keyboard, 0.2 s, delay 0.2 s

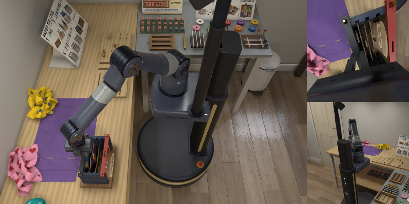R -317 1131 475, -2 100 0, 100 2 -2, 17. Base. Camera 1293, 0 83 56, 100 0 0

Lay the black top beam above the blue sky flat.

> z15
